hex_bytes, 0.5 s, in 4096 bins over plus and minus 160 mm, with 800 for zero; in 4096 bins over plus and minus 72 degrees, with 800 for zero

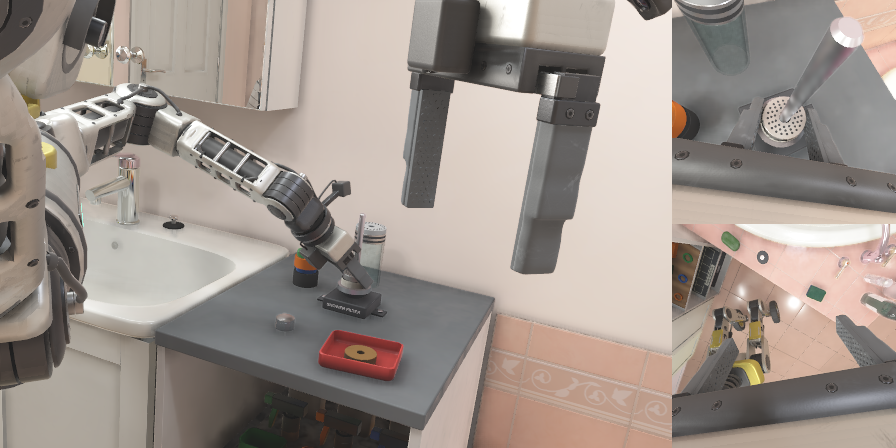R 86 90 368, 0 100 0, 36 0 -93, 110. L 77 394 1091, 60 70 39, 54 0 -84, 45. Base. Camera 453, 3 27 96, 99 -11 0

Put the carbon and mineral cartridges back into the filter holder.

8008008008008008000008008067FE8047FE7FB5F3800800800
